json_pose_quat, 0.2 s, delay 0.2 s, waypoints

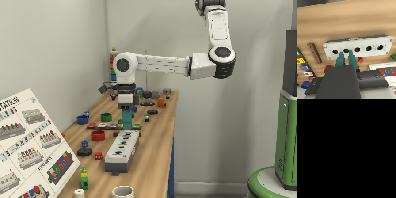R 646 381 102, 1 0 -100, -8 100 0, 16. Base. Camera 435 1451 459, 12 -97 -23, -99 -12 -3
{"arm": {"position": [0.646, 0.381, 0.102], "rotation": [0.003, -0.038, 0.999, 0.000], "gripper": 0.016}, "base": [0.000, 0.000, 0.000]}

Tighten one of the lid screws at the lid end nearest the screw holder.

{"arm": {"position": [0.633, 0.325, 0.094], "rotation": [0.002, -0.345, 0.939, -0.001]}, "base": [0.000, 0.001, 0.000]}
